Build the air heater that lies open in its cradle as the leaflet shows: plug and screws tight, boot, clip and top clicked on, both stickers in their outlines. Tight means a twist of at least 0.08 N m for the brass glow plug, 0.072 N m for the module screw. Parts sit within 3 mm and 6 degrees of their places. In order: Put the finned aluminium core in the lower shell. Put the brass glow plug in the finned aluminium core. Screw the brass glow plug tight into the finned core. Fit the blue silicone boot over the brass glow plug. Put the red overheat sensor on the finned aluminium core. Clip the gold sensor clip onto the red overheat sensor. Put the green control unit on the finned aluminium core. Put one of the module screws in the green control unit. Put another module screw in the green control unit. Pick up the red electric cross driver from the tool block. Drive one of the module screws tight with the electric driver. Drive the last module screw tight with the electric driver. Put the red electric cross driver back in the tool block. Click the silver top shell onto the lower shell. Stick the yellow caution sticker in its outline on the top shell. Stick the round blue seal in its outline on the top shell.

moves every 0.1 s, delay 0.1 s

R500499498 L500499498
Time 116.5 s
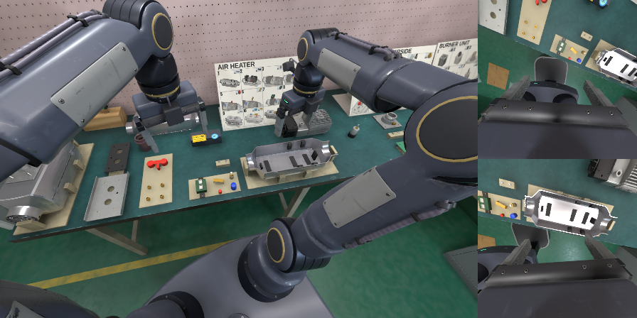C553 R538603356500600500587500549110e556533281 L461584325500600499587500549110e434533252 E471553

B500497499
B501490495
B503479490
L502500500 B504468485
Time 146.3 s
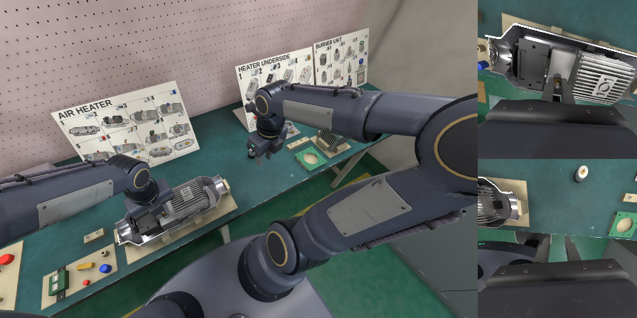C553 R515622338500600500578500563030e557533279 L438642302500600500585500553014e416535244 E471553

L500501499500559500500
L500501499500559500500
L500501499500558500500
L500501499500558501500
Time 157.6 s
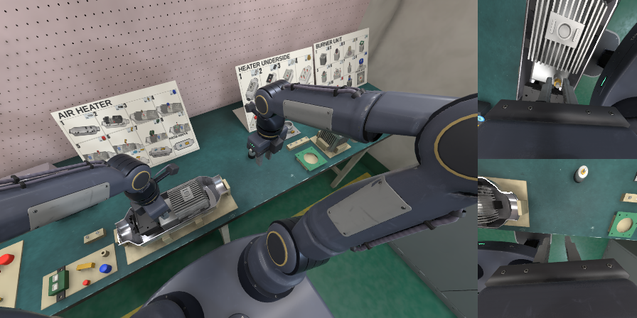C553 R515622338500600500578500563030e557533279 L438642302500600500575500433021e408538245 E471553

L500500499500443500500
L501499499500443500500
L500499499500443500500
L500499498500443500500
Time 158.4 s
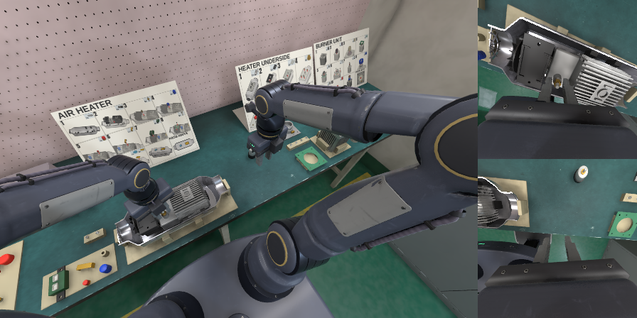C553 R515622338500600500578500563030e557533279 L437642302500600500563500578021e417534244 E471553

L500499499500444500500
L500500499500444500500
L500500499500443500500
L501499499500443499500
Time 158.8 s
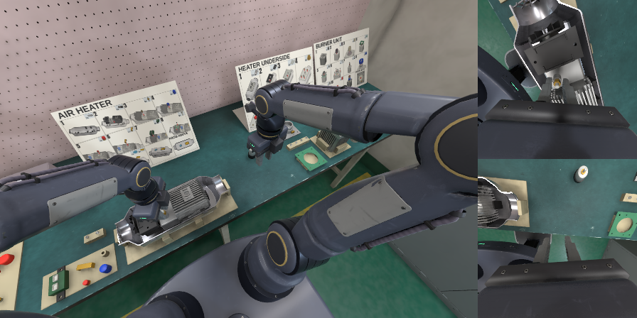C553 R515622338500600500578500563030e557533279 L437642302500600500489500599021e422533244 E471553

L500499499500446499500
L500499499500466500500
L500500499500486501500
hold
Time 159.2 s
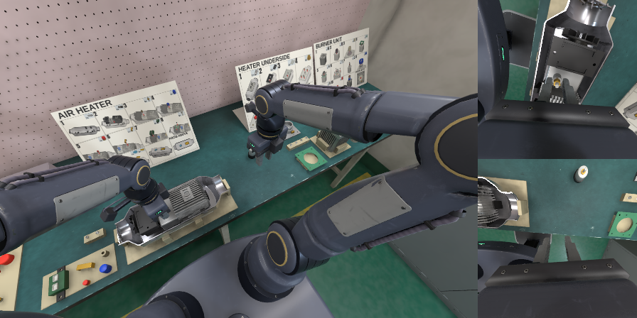C553 R515622338500600500578500563030e557533279 L437642302500600500434500575021e426532244 E471553

L500500499501500500479
L500499498
hold
hold
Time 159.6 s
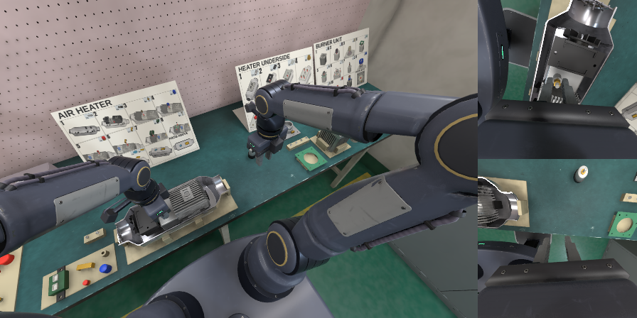C553 R515622338500600500578500563030e557533279 L437642302500600501433500574014e426532244 E471553

hold
hold
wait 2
L500499499500523500500
L500499499500545500500
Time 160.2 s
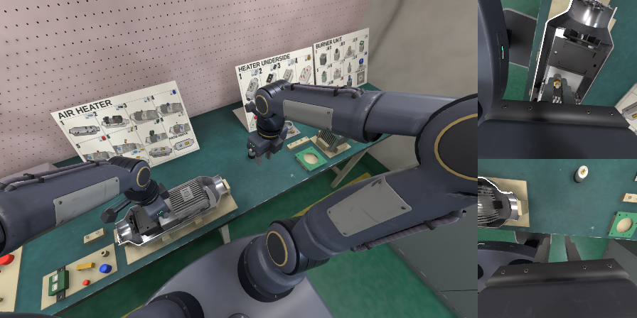C553 R515622338500600500578500563030e557533279 L437642302500600500435500576013e426532244 E471553

L500499499500556500500
L500499499500556501500
L500499499500557501500
L500499499500557500500
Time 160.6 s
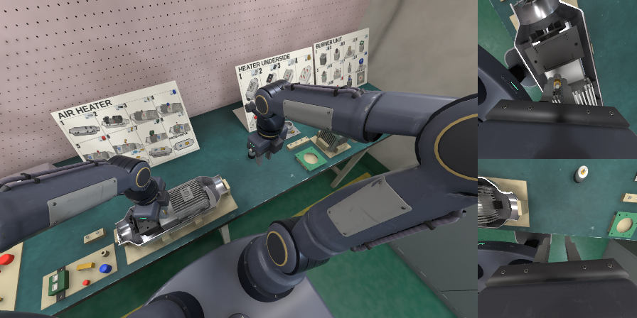C553 R515622338500600500578500563030e557533279 L438642302500600500508500600014e422533244 E471553

L500499499500556500500
L500499499501557500500e486504501
L500499499501557500500
L500499499500556500500
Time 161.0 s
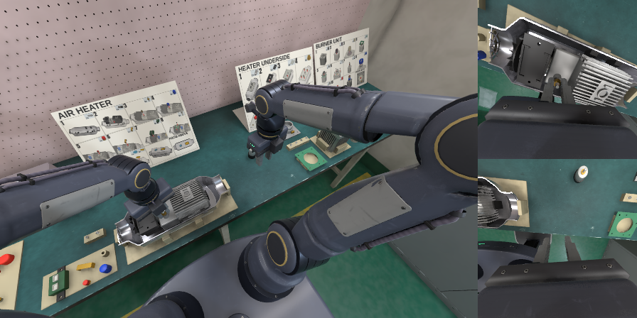C553 R515622338500600500578500563030e557533279 L437643302500600500577500563014e417534244 E471553

L500499499500556501500
L500499499500558501500
L500499499500556500500
L500499499500557500500
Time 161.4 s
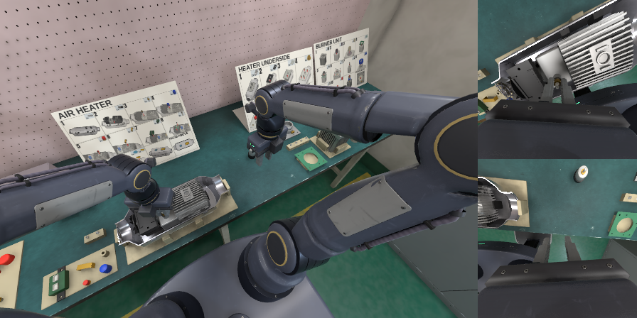C553 R515622338500600500578500563030e557533279 L438643302500600500599500489014e413536245 E471553

L500499499501557500500
L500499499501557500500
L500499499501557500500
L500499499500557501500
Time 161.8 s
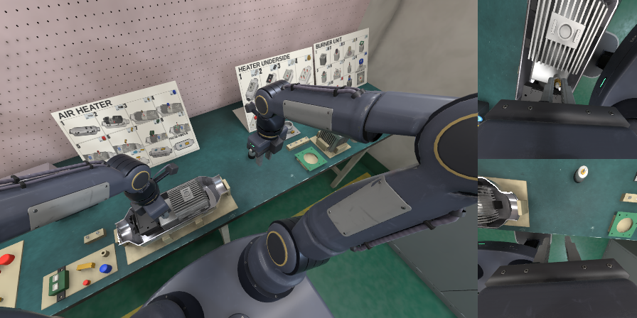C553 R515622338500600500578500563030e557533279 L438643302501600500561500421014e408538245 E471553

L500499499501557501500
L500499499501557500500
L500499499501558500500
L500499499500556501500
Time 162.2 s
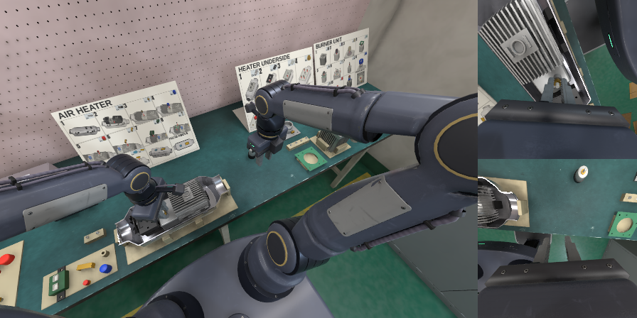C553 R515622338500600500578500563030e557533279 L438643302500600500485500401014e404540246 E471553

L500499499500556501500e485510502
L500499499500558500500
L500499499501557500500
L500499499501552500500
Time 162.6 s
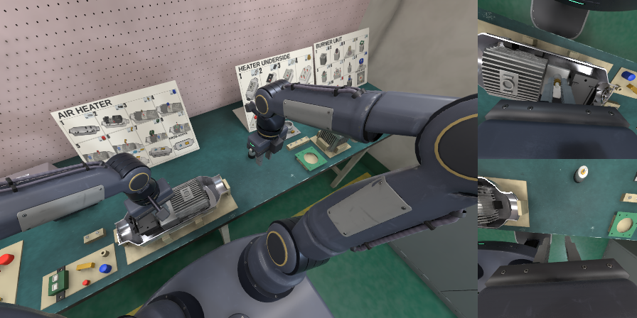C553 R515622338500600500578500563030e557533279 L438642302500600500418500443014e398544247 E471553

L500499499500534500500
L500499499500515500500
hold
hold
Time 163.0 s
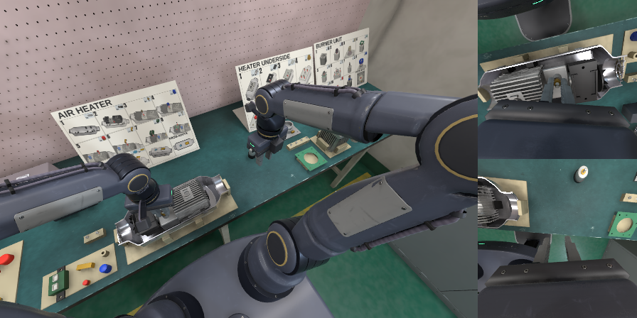C553 R515622338500600500578500563030e557533279 L438642302500600500402500480014e395546248 E471553

L500499499500500500514
L500499499500500500507
hold
hold
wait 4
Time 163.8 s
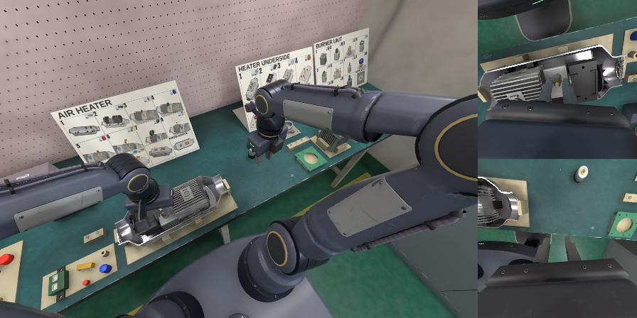C553 R515622338500600500578500563030e557533279 L437642302500600500402500480021e395546248 E471553

L500499499500496500500
L500499499500477500500
L501499499500457500500
L501500498500446500500
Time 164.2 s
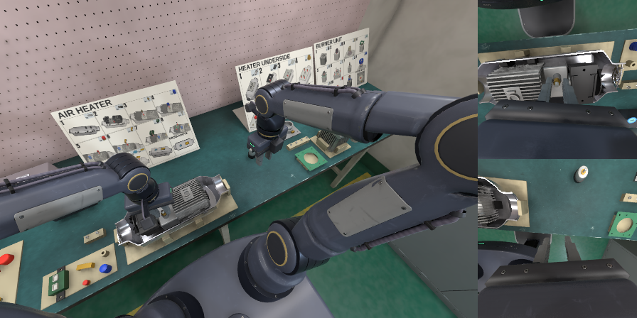C553 R516622338500600500578500563030e557533279 L437642302500600500409500460021e396546247 E471553

L501500499500444500500
L500499499500444500500
L500499499500444499500
L500499499500444500500
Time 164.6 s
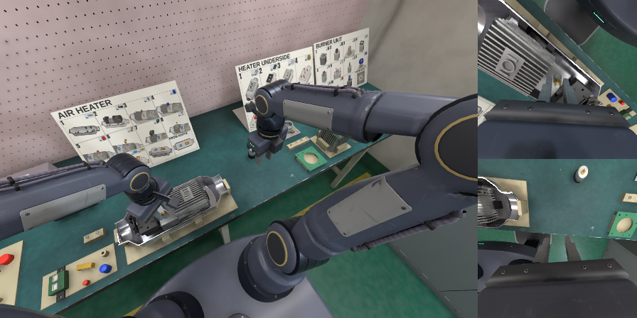C553 R515622338500600500578500563030e557533279 L438642302500600500465500406021e401542246 E471553

L500499499500444500500
L501499499500444500500
L500500499500443500500
L500500499500444500500
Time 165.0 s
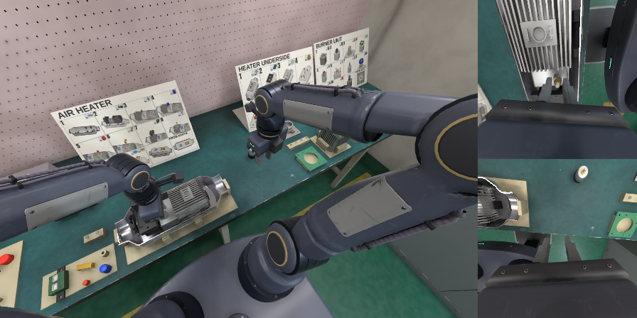C553 R515622338500600500578500563030e557533279 L438642302500600500543500410021e406539245 E471553

L500499499500444500500
L500499498500443500500
L500499499500444500500
L500499499500443499500
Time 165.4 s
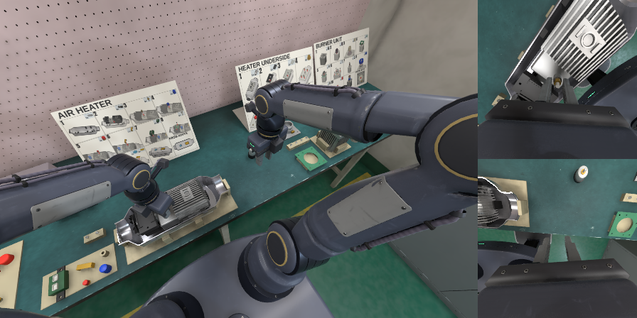C553 R515622338500600500578500563030e557533279 L437642302500600500595500468021e411537245 E471553

L501499499500443499500
L500500499500442500500
L500500499500442500500
L500499499500443500500
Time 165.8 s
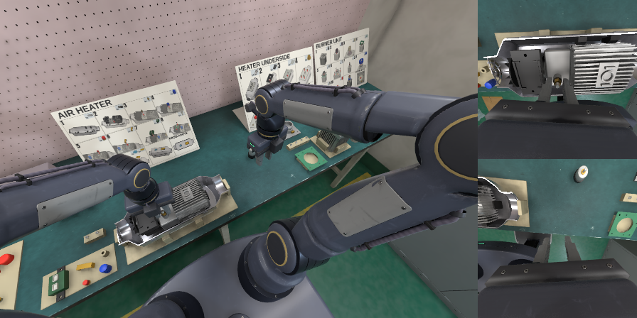C553 R515622338500600500578500563030e557533279 L437642302500600500588500547021e415535244 E471553

L500499499500444500500
L500499499500443500500
L500500499500443500500
L500500499500444500500
